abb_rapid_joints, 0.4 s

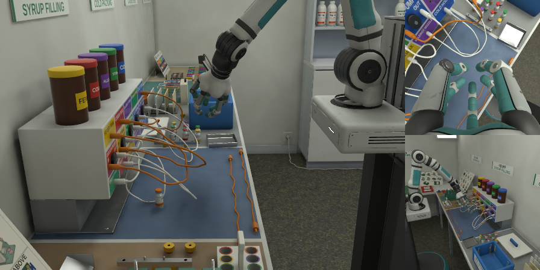R joints -7 6 132 -54 38 -111, 515 -72 1030, 31 -47 -83, -86 23 -46, 33, tips 0 -24 147, 24 -8 147, 15 20 147, -15 20 147, -25 -3 146. Torso joints 697. Base. Camera 495 1192 1375, 2 -94 -33, -100 -2 -2
MoveAbsJ [-6.5,5.8,131.7,-53.6,38.1,-110.8], vmax, fine, tool0;
g_MoveTo 33.5;
Set_thumb [0.0,-24.4,146.7];
Set_index [23.5,-7.6,146.8];
Set_middle [14.9,20.1,146.7];
Set_ring [-14.8,20.0,146.8];
Set_little [-24.6,-2.5,145.9];
Set_torso [697.1];
Set_base [0.0,0.0,0.0];

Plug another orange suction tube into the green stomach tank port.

MoveAbsJ [10.4,4.9,133.3,-20.1,30.2,-109.4], vmax, fine, tool0;
g_MoveTo 33.7;
Set_thumb [0.0,-24.8,146.6];
Set_index [23.9,-8.0,146.6];
Set_middle [15.1,20.1,146.8];
Set_ring [-14.9,20.3,146.6];
Set_little [-22.6,-6.9,146.7];
Set_base [-0.4,-0.5,0.0];
